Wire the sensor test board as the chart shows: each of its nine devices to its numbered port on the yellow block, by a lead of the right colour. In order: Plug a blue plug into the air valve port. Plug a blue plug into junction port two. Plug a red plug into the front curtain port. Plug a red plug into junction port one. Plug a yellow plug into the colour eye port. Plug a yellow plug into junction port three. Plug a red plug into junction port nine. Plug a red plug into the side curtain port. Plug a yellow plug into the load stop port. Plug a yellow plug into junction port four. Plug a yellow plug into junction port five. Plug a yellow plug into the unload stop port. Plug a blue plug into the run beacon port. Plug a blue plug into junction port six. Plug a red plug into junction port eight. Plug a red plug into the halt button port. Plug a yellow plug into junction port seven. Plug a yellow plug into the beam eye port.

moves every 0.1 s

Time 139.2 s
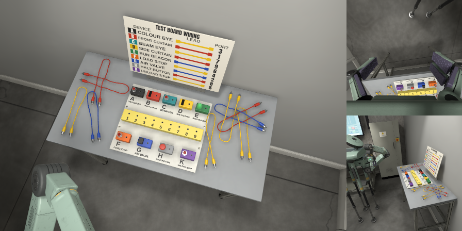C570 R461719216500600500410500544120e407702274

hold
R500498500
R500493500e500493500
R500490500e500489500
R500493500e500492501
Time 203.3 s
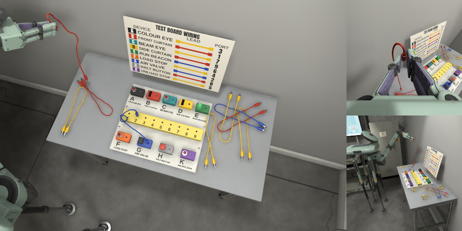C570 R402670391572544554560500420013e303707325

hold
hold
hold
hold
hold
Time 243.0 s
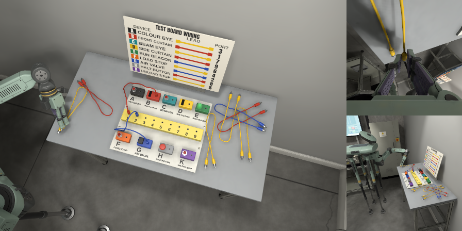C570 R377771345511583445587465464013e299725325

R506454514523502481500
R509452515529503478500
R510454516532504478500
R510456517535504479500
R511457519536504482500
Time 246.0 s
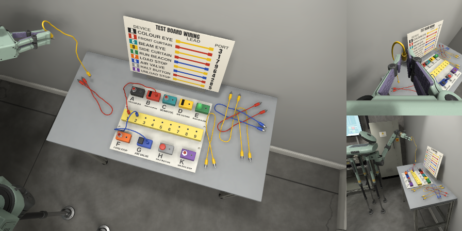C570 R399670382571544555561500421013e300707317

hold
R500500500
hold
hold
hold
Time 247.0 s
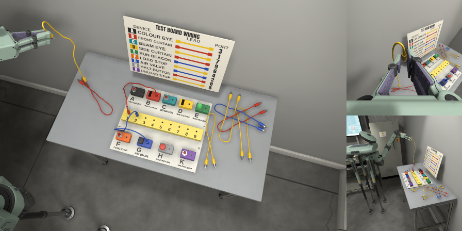C570 R399670382571544555561500421013e300707317

hold
hold
hold
hold
hold
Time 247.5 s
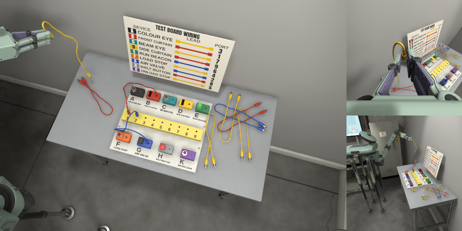C570 R399670382571544555561500421013e300707317

hold
hold
hold
hold
hold
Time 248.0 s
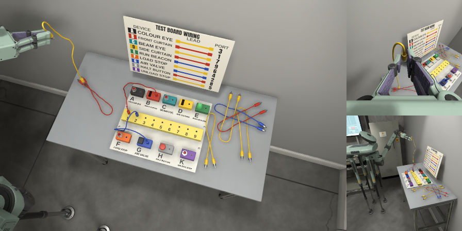C570 R399670382571544555561500421013e300707317

hold
hold
hold
hold
hold
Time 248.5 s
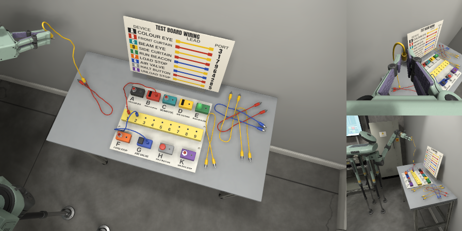C570 R399670382571544555561500421013e300707317

hold
hold
hold
hold
hold
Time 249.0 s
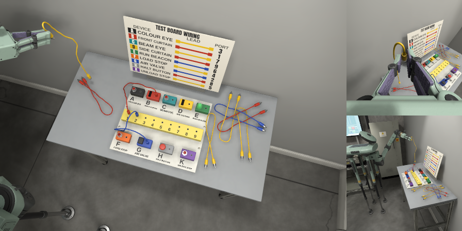C570 R399670382571544555561500421013e300707317

hold
hold
hold
hold
hold
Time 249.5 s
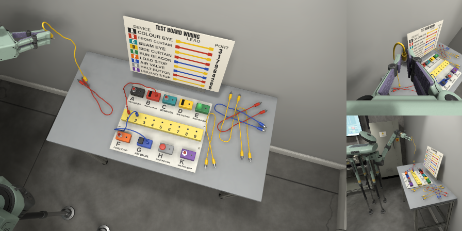C570 R399670382571544555561500421013e300707317

hold
hold
hold
R497505489
R495509477
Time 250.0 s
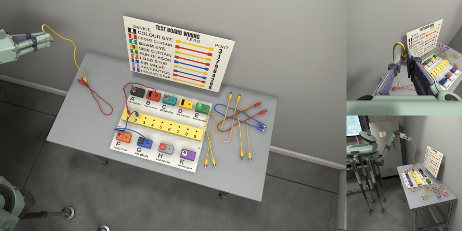C570 R398672379571543555561500421013e298708316

R494510472
R494510472
R494512473
R494511473
R494511472
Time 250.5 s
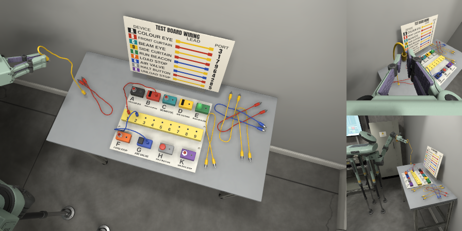C570 R394677363571543555561500421013e289712309

R494511473
R495511473
R494511473
R494511473
R495511474
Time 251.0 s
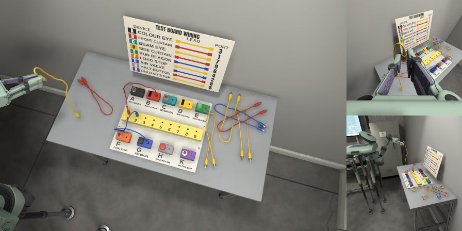C570 R391684348571543555561500421013e282717302

R497511485
R499511495
R502511501
R503510502
R505510502
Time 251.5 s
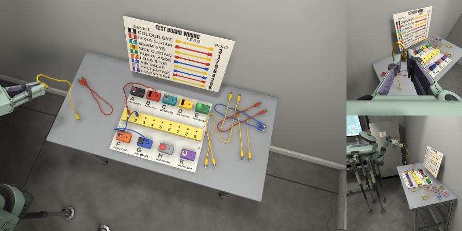C570 R391689346571544555561500421013e279720300

R508512503
R516516507498497501500
R525521512497493501500
R534527515495488502500e519466505
R539531518494483503500e532465520
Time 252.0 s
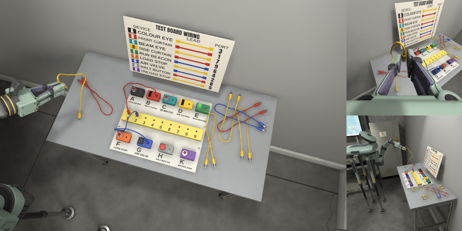C570 R404701352562549561571497430013e284712302

R542534521493479503500e549472540
R543534522493476503500e562480551
R544534522494473503500e576485553
R544533521495472503500e586494550
R544532521496471502500e593506546
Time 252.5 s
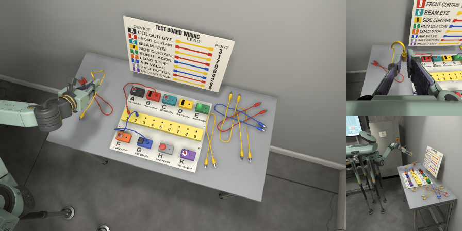C570 R429720364525561575596495471013e320703327

R544533521498470502500e595511535
R544534521500471502500e590507518
R544534521501472502500
R544535521501475501500
R542537519502479501500
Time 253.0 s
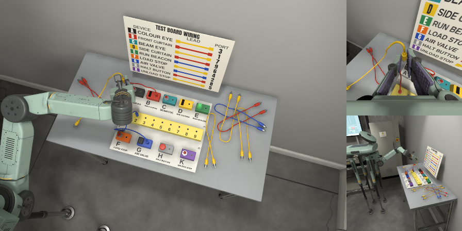C570 R453740376483562576597499523013e369708336

R535540516503484501500e560521493
R528543513503489500500
R518541509501495500500
R509537504500499500500
R503530501
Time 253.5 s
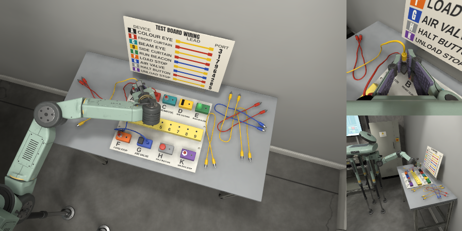C570 R464761381471560575593499536013e391720334

R501522500
R500512500
hold
hold
hold
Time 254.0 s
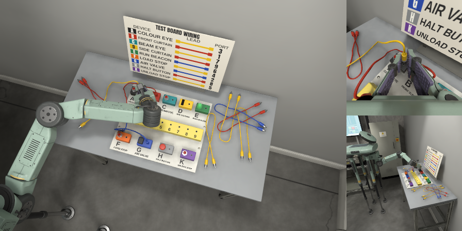C570 R464765381472560575593499536013e391723335

hold
hold
hold
hold
hold
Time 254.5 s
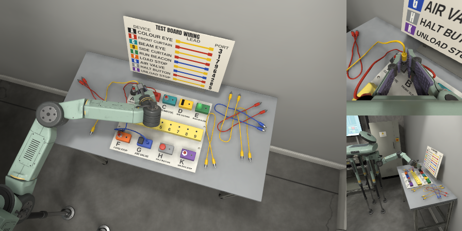C570 R464765381472560575593499536013e391723335

hold
hold
hold
hold
hold
R500505498502500501500
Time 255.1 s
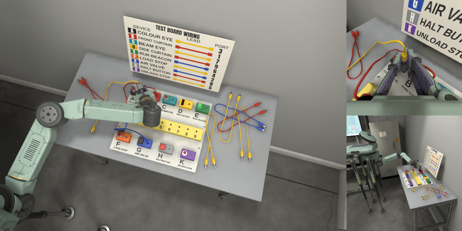C570 R464765381472560575593499536013e391723335

R500510497503500501500
R500510498
R500507499
R500507499
R500506500
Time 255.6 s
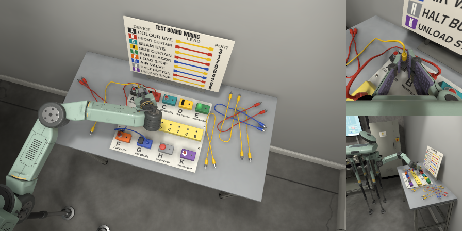C570 R464770380471558576593499536013e391725336

R500504500
hold
hold
hold
hold
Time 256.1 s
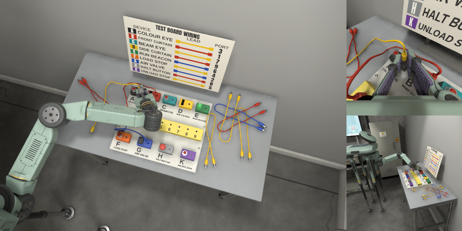C570 R464770380471557577593499536013e392725336

hold
hold
hold
hold
R500503500
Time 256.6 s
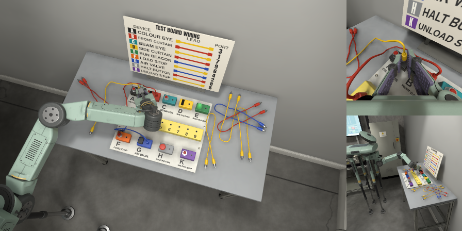C570 R464770380471557577593499536013e392725336

R500506500500500501500
R500509500
R500511500500500501500
R500513501
R500512501
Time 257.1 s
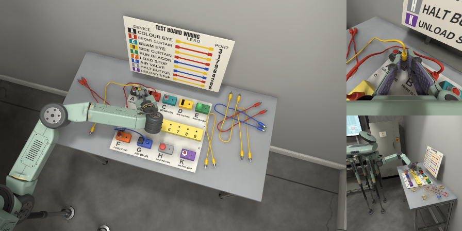C570 R464772380470555578593499536013e393726335

hold
R499504500
R499501500
R500499500
R500497500
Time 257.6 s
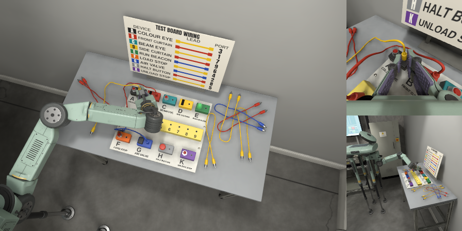C570 R464772380470556577593500536013e392726336

hold
hold
hold
R500497500
hold
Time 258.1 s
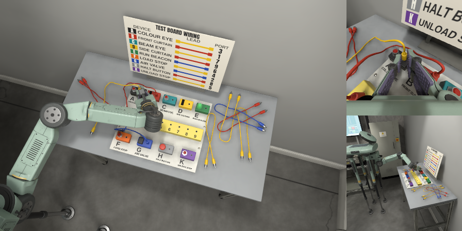C570 R464772380470557577593500536013e392726336

hold
hold
hold
hold
R500501500
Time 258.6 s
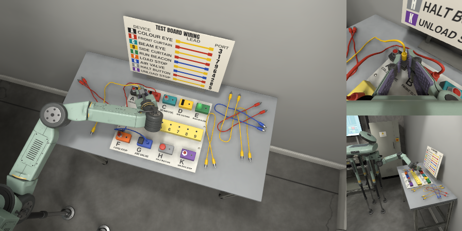C570 R464772380470557577593500536013e392726336

R500504500
R500505499
hold
R500502500
R500500500
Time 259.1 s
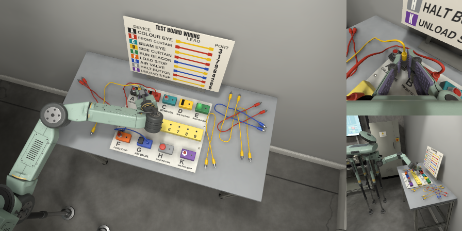C570 R464772380470556577593500536013e392726336

hold
hold
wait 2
R500500499500500500510
R500500499500500500506
hold
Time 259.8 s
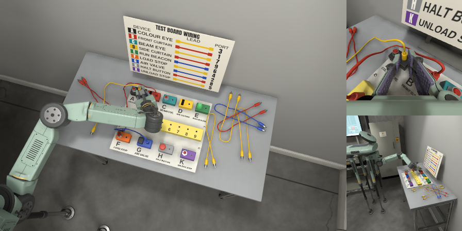C570 R464772380470556577593500536019e392726336

hold
R501497496
R504491489
R505482481498500500500
R503472476495500501500
